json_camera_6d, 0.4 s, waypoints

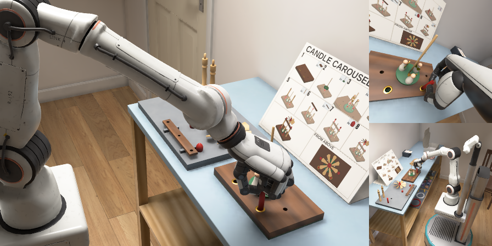R 189 175 1083, 3 85 53, 100 2 -9, 0, tips 25 50 154, 27 79 156, 9 64 89, -14 61 79, -31 59 72. Base. Camera 1609, 0 -85 -53
{"arm": {"position": [0.189, 0.175, 1.083], "rotation": [0.082, -0.529, 0.845, 0.996, 0.017, -0.086], "gripper": 0.000, "thumb": [0.025, 0.050, 0.154], "index": [0.027, 0.079, 0.156], "middle": [0.009, 0.064, 0.089], "ring": [-0.014, 0.061, 0.079], "little": [-0.031, 0.059, 0.072]}, "base": [0.000, 0.000, 0.000]}

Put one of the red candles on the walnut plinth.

{"arm": {"position": [0.189, 0.176, 1.084], "rotation": [0.082, -0.529, 0.845, 0.996, 0.016, -0.087], "gripper": 0.000, "thumb": [0.026, 0.058, 0.152], "index": [0.028, 0.071, 0.151], "middle": [0.009, 0.064, 0.090], "ring": [-0.014, 0.062, 0.079], "little": [-0.031, 0.059, 0.072]}, "base": [0.000, 0.000, 0.000]}
